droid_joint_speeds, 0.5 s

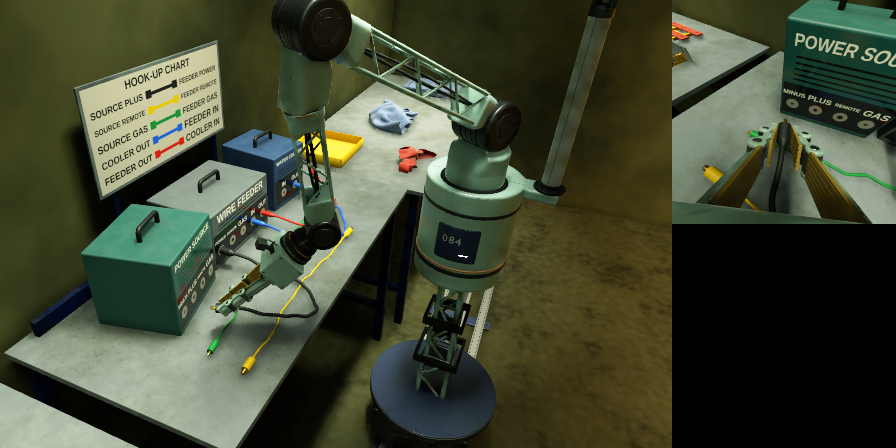R joints 31 59 132 26 -55 8, 605 -493 103, 34 -63 -70, -89 -45 -2, 24. Torso joints 333. Base. Camera 1449 153 1006, -78 -32 -53, -41 91 4

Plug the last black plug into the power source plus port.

[0.12, 0.07, -0.18, 0.25, 0.11, -0.06, 1.00, 0.000, 0.000, 0.000, 0.000]
